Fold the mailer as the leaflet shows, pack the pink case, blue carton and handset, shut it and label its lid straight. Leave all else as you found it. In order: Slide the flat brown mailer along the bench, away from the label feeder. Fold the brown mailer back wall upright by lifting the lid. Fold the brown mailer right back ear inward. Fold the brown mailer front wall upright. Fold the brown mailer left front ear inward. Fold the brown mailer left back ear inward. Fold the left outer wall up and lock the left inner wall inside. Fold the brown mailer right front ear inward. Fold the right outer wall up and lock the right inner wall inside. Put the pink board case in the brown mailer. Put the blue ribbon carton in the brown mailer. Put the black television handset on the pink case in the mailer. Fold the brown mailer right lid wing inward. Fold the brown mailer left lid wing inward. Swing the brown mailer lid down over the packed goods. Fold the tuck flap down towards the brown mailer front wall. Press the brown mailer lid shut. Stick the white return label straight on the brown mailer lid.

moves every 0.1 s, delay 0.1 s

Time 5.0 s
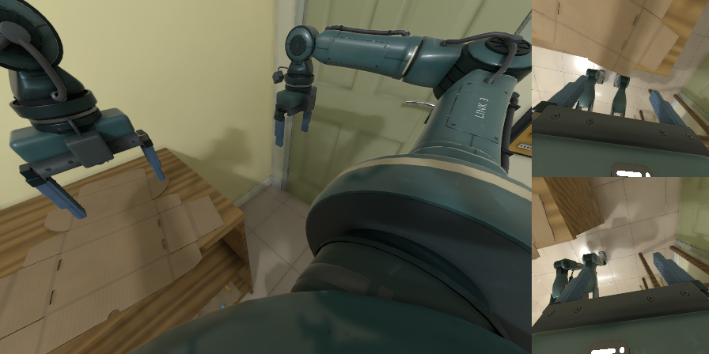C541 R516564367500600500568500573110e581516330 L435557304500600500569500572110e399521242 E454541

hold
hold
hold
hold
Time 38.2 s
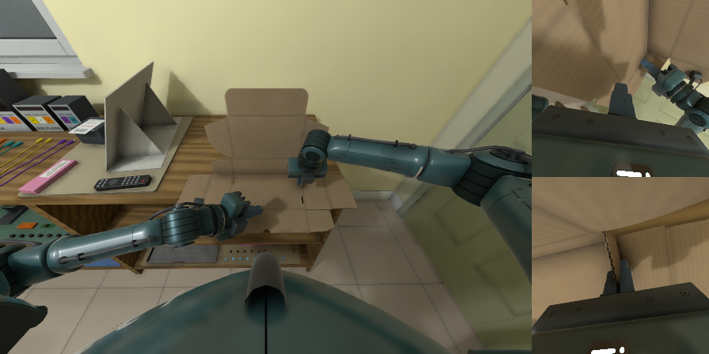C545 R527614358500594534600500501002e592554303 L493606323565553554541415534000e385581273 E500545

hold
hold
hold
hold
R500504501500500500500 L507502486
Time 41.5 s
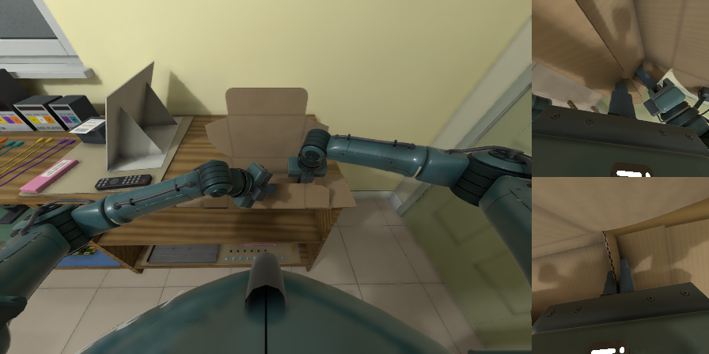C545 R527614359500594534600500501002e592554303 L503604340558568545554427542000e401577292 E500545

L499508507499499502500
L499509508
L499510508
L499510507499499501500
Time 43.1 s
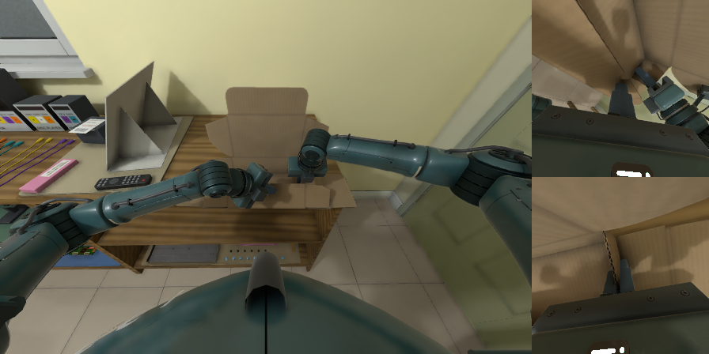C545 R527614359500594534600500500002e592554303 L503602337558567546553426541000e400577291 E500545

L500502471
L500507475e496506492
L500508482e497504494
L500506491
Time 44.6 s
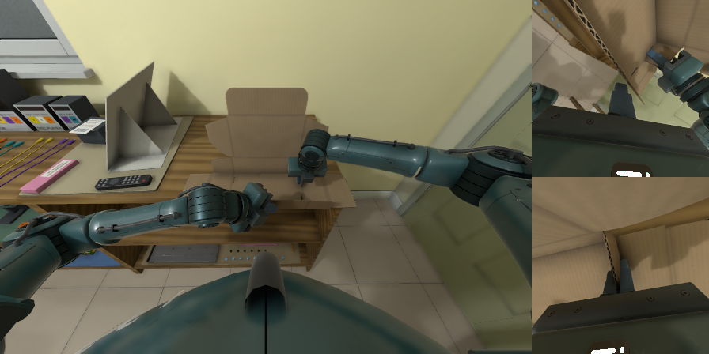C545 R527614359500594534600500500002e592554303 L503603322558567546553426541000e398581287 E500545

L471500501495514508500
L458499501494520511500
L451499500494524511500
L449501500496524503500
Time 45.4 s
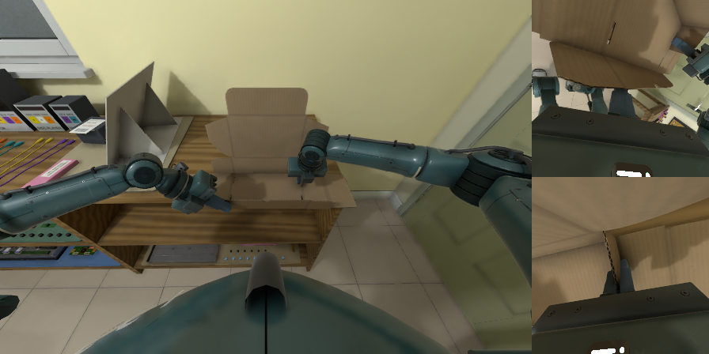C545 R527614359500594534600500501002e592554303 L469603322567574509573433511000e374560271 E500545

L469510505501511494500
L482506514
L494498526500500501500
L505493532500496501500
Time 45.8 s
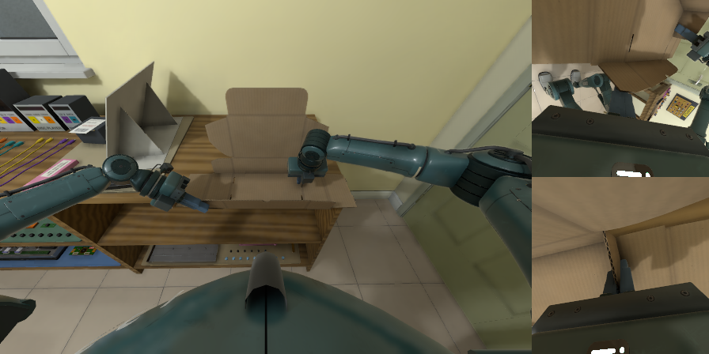C545 R527614359500594534600500501002e592554303 L455606325575566498566425498000e371562265 E500545

L514491531500495500500
L522494527500495500500
L528499522500495500500
L532504514500496500500
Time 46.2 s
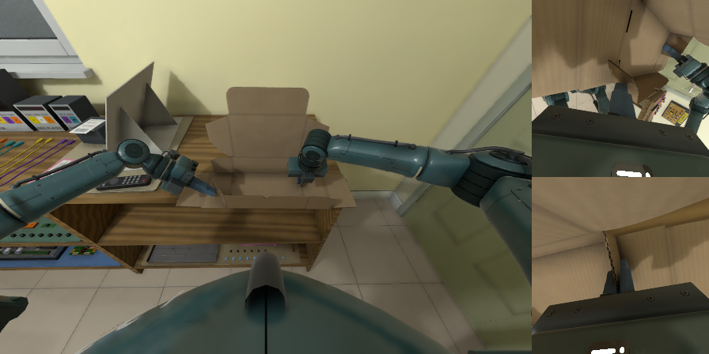C545 R527614359499594534600501501002e592554302 L460603337574567503567426502000e377565274 E500545

L533509507
L532512499500499500500
L530515491
L523514488
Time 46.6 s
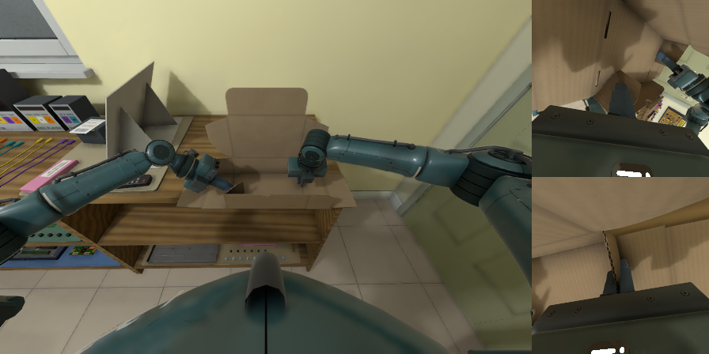C545 R527614359500594534600500501002e592554303 L474605340574567505567426505000e384568281 E500545

L514509490e501502500
L503504495e498498499
L493498503
L485494510
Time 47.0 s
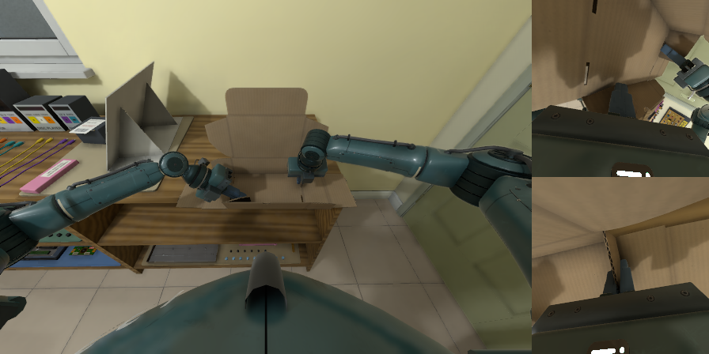C545 R527614359500594534600500501002e592554303 L480609336574567506567426505000e385570282 E500545

L479490514
L473490512
L467492505
L468494500
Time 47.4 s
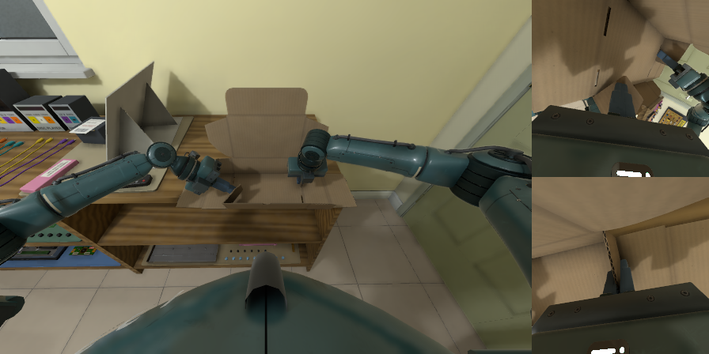C545 R527614359500594534600500501002e592554303 L469605340574567506567426505000e381567278 E500545

L473496499500501500500
L483498500
L493500500
hold
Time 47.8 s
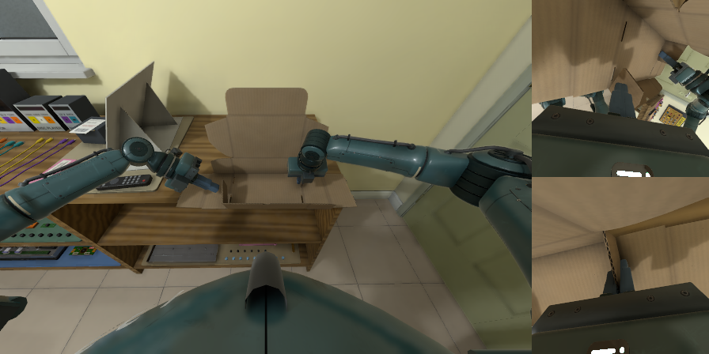C545 R527614359500594534600500501002e592554303 L459602339574567505567425504000e377565274 E500545

hold
L500501502
L499501504
L492502514500499498500
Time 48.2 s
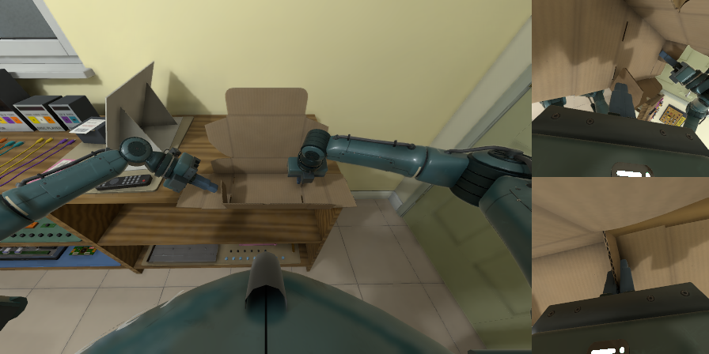C545 R527614359500594534600500501002e592554303 L459602339574567505567426504000e377565274 E500545

L483502526500499497500
L475503538500498495500
L470503547500498494500e516504520
L472504548500498495500e522502526
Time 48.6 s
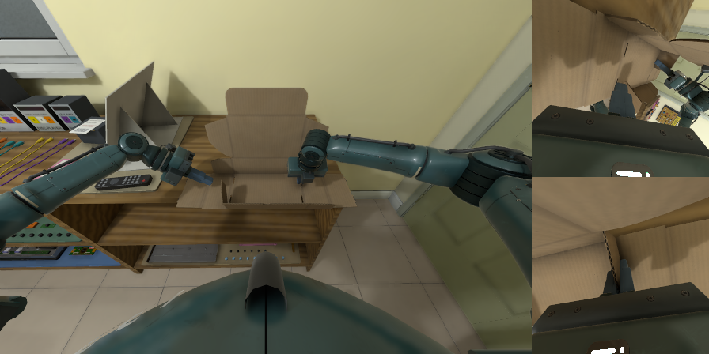C545 R527614359499594534600500501002e592554303 L452603350577563507563422505000e380567278 E500545

L478504548500498496500e528500530
L489505546500499497500
L502505544
L518504527
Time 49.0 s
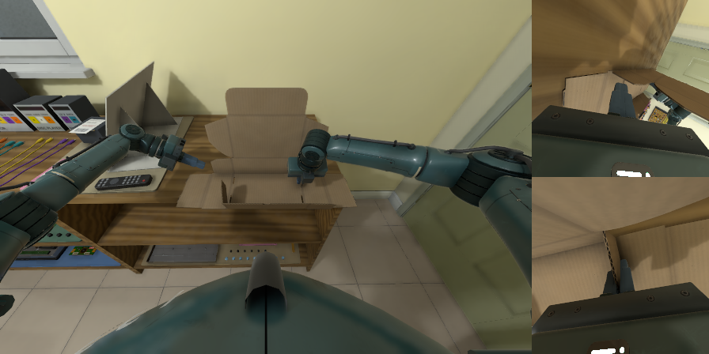C545 R527614359500594534600500501002e592554303 L442604370582557508557418506000e393567291 E500545

L530502507
L526502492
L517502482
L510502475500498500500
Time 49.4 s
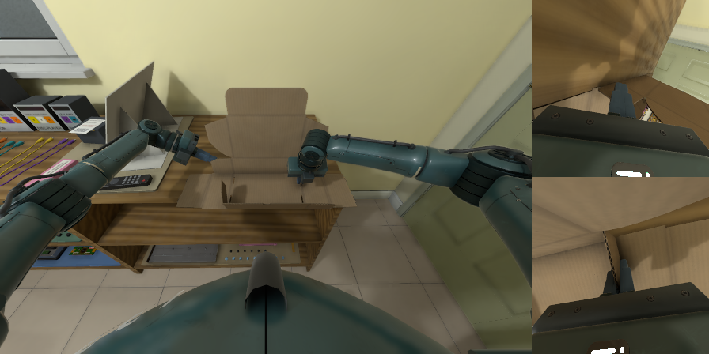C545 R527614359500594534600500501002e591554303 L452605374581557509557418506000e397568294 E500545

L509502472500495500500e469504472
L514503473500493500500e473502473
L521504476500492500500e480502478
L527507483500491500500e489502486
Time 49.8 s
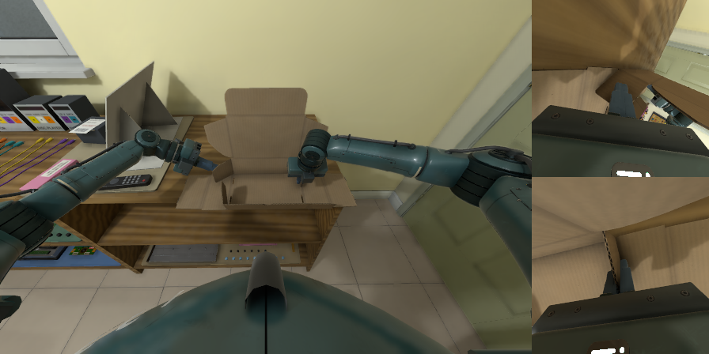C545 R527614359499594534600500502002e592554303 L457605363580558515557418510000e388570285 E500545

L531509490499491499500
L533510498499491499500
L539514503499492500500
L531511514500492501500
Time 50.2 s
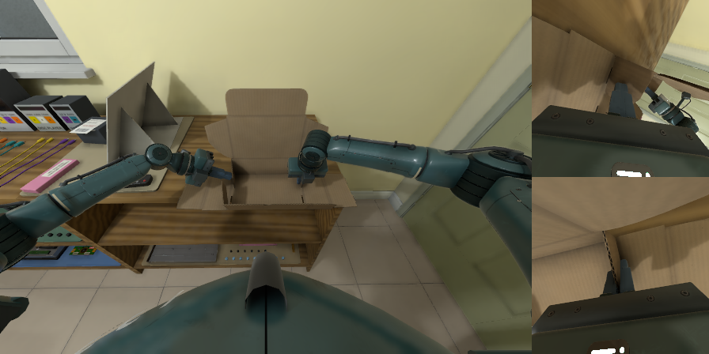C545 R527615359499594535600500501002e592554303 L471609358577557527554418519000e387572283 E500545

L523508518500493500500
L514505515500495500500
L506503509
L497500501500501500500
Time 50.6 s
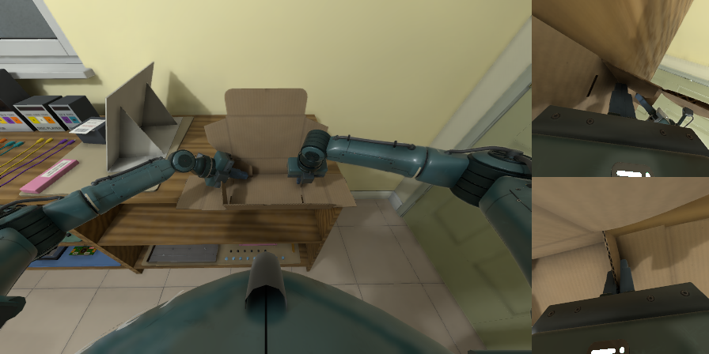C545 R527615359499594535600500501002e592554303 L479611363574557534552418524000e392573287 E500545

L489498493500504500500
L481496489500505500500
L475494488500507500500
L471494492499508500500
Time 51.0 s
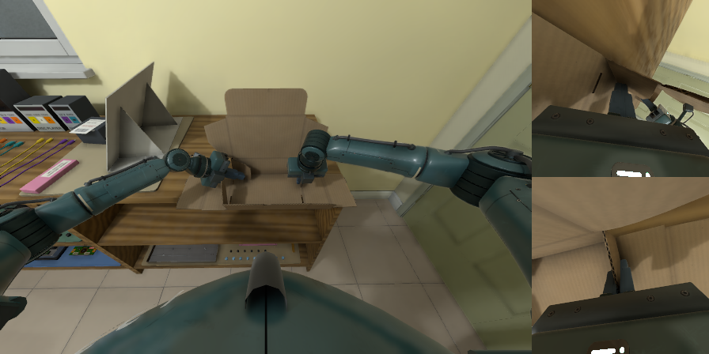C545 R527615359499594535600500501002e592554303 L474610360576557530554418520000e387572283 E500545

L468494498499508500500
L471495501500507500500e492494495
L476497501500505500500e494494497
L486498501
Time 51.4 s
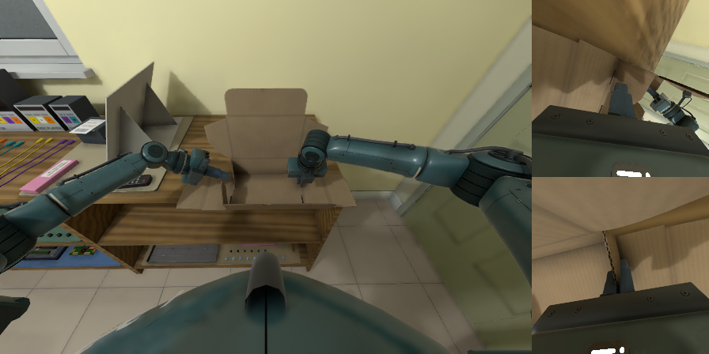C545 R527614359499594535600500501002e592554303 L461606358579557522556418514000e384570280 E500545

L496500502499501500500
L500502502
hold
hold
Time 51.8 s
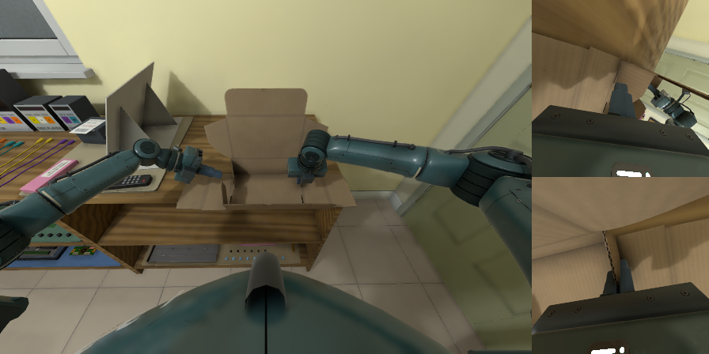C545 R527615359499594535600500501002e592554303 L458606359579557520556418514000e384570280 E500545

hold
L495501486500500500540
L490500469500500500540
L485498455500500500540
L482497446500500500540
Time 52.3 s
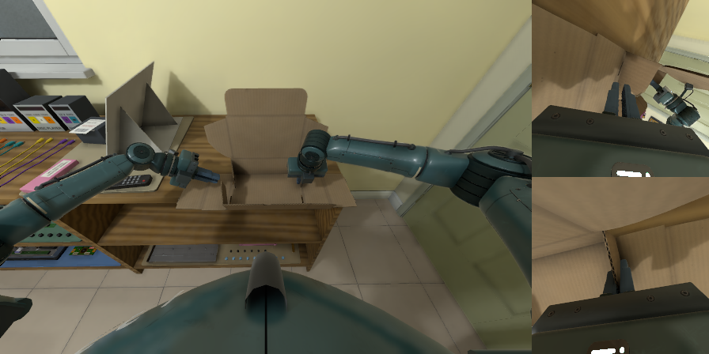C545 R527615359499594535600500501002e592554303 L456606352579557520556418514012e379568274 E500545

L481498442499500500540
L481499444499500499540
L476507456499498501538
L470517470498496503500
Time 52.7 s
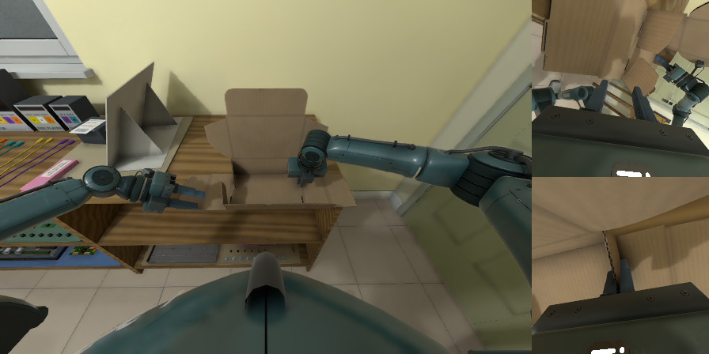C545 R527615359499594535600500501002e592554303 L447605324579558521556418514053e365554249 E500545

R501514500497500500500 L463530486497494505500
R501511500496500500500 L459540499497491507500
R501508500495500500500 L458545506497490508500
R501506500493501500500 L462545508497492507500
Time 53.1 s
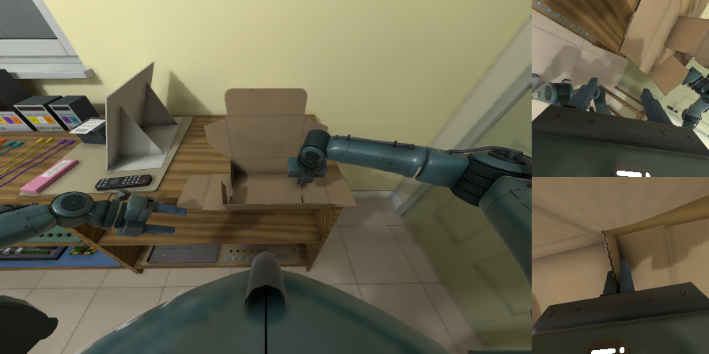C545 R527615359499594534600500502002e592554303 L432616319572564526560423522077e363549244 E500545

R501504500493501499500 L480539513498495504500
R502504500495500499500 L498530520e507524518
L507517522500499501500
R502505500497500500500 L508505521
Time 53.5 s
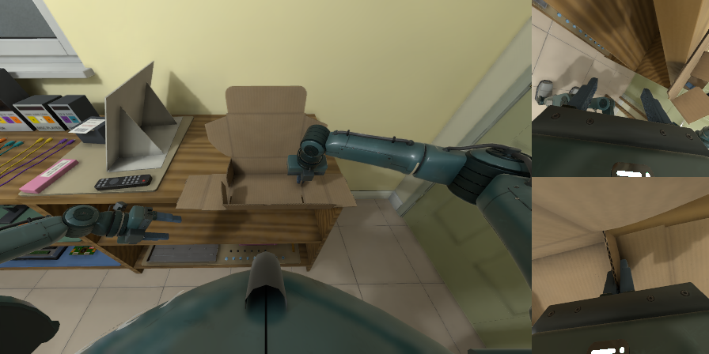C545 R527614358500596529600500501002e591554303 L423633324566569530562428530077e365557247 E500545

L505501512
R501505500
hold
hold
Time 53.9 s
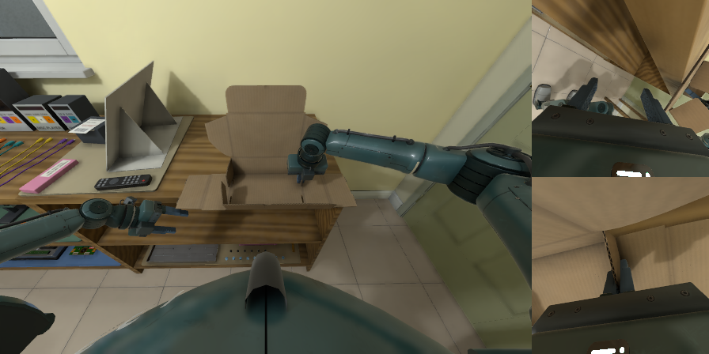C545 R527614358499596529600500502002e590554303 L425634330565569531563428530077e367560251 E500545

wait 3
L500500499
hold
hold
L500501501
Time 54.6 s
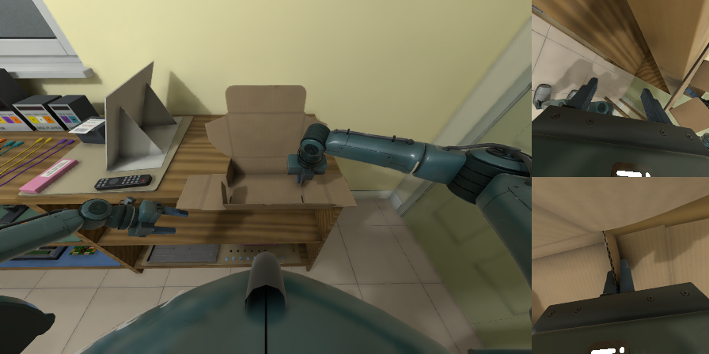C545 R527614358499596529600500502002e590554303 L425634329565569531563428530077e366560251 E500545

L500499501
L499491501
L498482501
L499473502
L500466505
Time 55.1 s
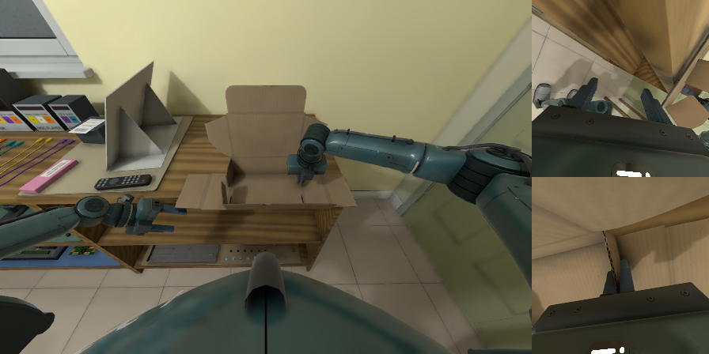C545 R527614358499596529600500501002e590554303 L424628329565569531563428530077e365556249 E500545

L503464507
L507465508
L511467510500499500500
L514468510500498500511
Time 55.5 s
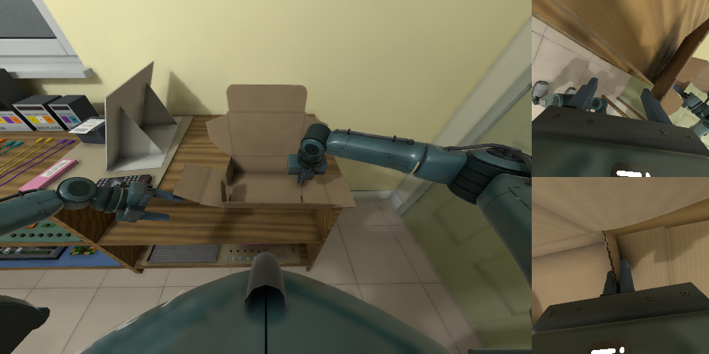C545 R527614358499596529600501501002e591554303 L426613332565569531563428530077e364552249 E500545

L518470509500497500500
L521472508500495500518
L525476504499490501500
L529480499499486502500
